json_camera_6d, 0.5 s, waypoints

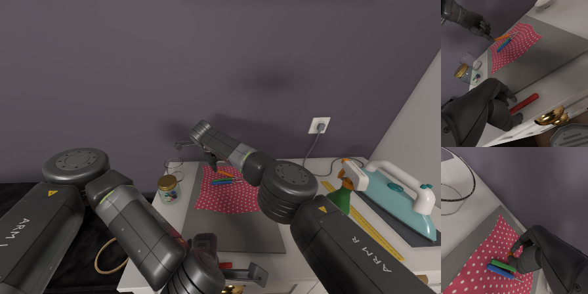R -23 96 657, 27 90 35, 2 -37 93, 0, tips 16 36 124, 16 57 125, 6 44 63, -10 43 57, -22 42 51. L -27 317 396, 1 87 49, 5 49 -87, 15, tips 15 -26 124, 15 -68 125, 6 -44 74, -10 -41 66, -22 -39 59. Base. Camera 705, 0 -85 -52
{"right": {"position": [-0.023, 0.096, 0.657], "rotation": [-0.963, 0.242, 0.117, 0.021, -0.366, 0.931], "gripper": 0.000, "thumb": [0.016, 0.036, 0.124], "index": [0.016, 0.057, 0.125], "middle": [0.006, 0.044, 0.063], "ring": [-0.010, 0.043, 0.057], "little": [-0.022, 0.042, 0.051]}, "left": {"position": [-0.027, 0.317, 0.396], "rotation": [0.999, -0.033, 0.042, 0.053, 0.492, -0.869], "gripper": 0.015, "thumb": [0.015, -0.026, 0.124], "index": [0.015, -0.068, 0.125], "middle": [0.006, -0.044, 0.074], "ring": [-0.010, -0.041, 0.066], "little": [-0.022, -0.039, 0.059]}, "base": [0.000, 0.000, 0.000]}

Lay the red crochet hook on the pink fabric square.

{"right": {"position": [-0.035, 0.118, 0.671], "rotation": [-0.965, 0.236, 0.117, 0.022, -0.369, 0.929], "gripper": 0.000, "thumb": [0.016, 0.039, 0.123], "index": [0.017, 0.053, 0.123], "middle": [0.006, 0.045, 0.065], "ring": [-0.010, 0.043, 0.057], "little": [-0.021, 0.042, 0.052]}, "left": {"position": [-0.027, 0.317, 0.396], "rotation": [0.999, -0.030, 0.033, 0.044, 0.496, -0.867], "gripper": 0.015, "thumb": [0.015, -0.025, 0.124], "index": [0.015, -0.068, 0.125], "middle": [0.006, -0.044, 0.074], "ring": [-0.010, -0.041, 0.066], "little": [-0.021, -0.039, 0.059]}, "base": [0.000, 0.000, 0.000]}
